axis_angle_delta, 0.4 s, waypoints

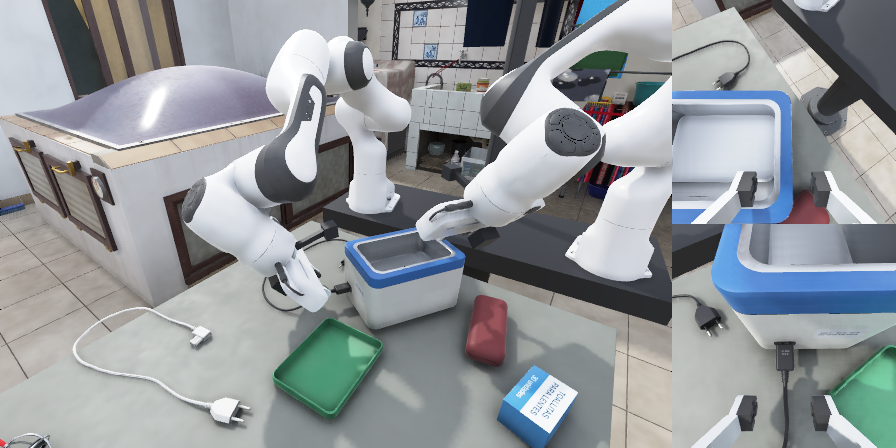R 663 -148 64, -55 39 -74, 59 81 -1, 45. L 493 51 154, -36 -48 -80, -81 59 0, 45. Camera 1096 179 475, -74 -49 -46, -55 84 -1

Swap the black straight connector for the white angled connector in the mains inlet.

right position: -3.5 2.7 -1.7; rotation: 0.10 -0.85 0.51 0.9; gripper: 4.2
left position: -0.8 -1.4 -3.5; rotation: -0.33 -0.91 0.25 0.2
